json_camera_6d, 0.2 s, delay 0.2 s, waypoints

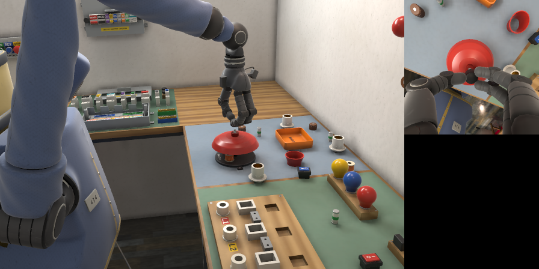R 104 -38 1182, 5 92 40, 50 32 -80, 15, tips 0 -22 158, 15 14 160, -15 17 161. Base. Camera 571, -4 -92 -40
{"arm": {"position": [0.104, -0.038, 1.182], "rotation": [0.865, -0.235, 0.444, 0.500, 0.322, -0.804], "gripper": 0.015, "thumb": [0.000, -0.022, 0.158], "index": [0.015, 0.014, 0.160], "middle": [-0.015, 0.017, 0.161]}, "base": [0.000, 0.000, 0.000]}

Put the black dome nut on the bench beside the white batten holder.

{"arm": {"position": [0.111, -0.025, 1.116], "rotation": [0.989, 0.018, -0.149, -0.144, 0.400, -0.905], "gripper": 0.001, "thumb": [0.000, -0.013, 0.154], "index": [0.015, 0.008, 0.156], "middle": [-0.015, 0.007, 0.156]}, "base": [-0.001, 0.000, 0.000]}
